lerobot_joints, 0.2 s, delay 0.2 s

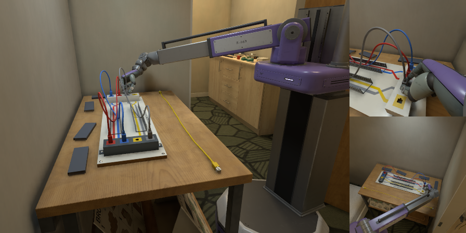R joints 48 79 262 54 -71 -39, 682 -427 46, 15 60 -78, 98 -19 3, 0, tips 19 39 121, 17 66 123, 7 33 70, -8 29 65, -17 31 57. Torso joints 689. Base. Camera 947 765 349, -38 -86 -35, -91 41 0
{"j1.pos": 47.6, "j2.pos": 78.6, "j3.pos": 262.4, "j4.pos": 54.3, "j5.pos": -71.2, "j6.pos": -38.9, "grip.pos": 0, "thumb_x.pos": 19.0, "thumb_y.pos": 39.3, "thumb_z.pos": 121.3, "index_x.pos": 17.0, "index_y.pos": 66.2, "index_z.pos": 122.9, "middle_x.pos": 6.6, "middle_y.pos": 32.7, "middle_z.pos": 70.4, "ring_x.pos": -7.5, "ring_y.pos": 29.1, "ring_z.pos": 64.5, "little_x.pos": -16.8, "little_y.pos": 31.4, "little_z.pos": 56.5, "t1.pos": 689.2, "forward.pos": 0.0, "left.pos": 0.0, "turn_left.pos": 0.0}

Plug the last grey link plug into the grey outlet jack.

{"j1.pos": 47.6, "j2.pos": 80.2, "j3.pos": 260.7, "j4.pos": 51.9, "j5.pos": -71.7, "j6.pos": -37.6, "grip.pos": 0, "thumb_x.pos": 18.8, "thumb_y.pos": 33.8, "thumb_z.pos": 121.7, "index_x.pos": 16.1, "index_y.pos": 67.7, "index_z.pos": 122.9, "middle_x.pos": 6.6, "middle_y.pos": 32.7, "middle_z.pos": 75.4, "ring_x.pos": -7.5, "ring_y.pos": 29.1, "ring_z.pos": 67.5, "little_x.pos": -16.8, "little_y.pos": 30.4, "little_z.pos": 59.5, "t1.pos": 689.5, "forward.pos": -0.1, "left.pos": -0.2, "turn_left.pos": 0.0}
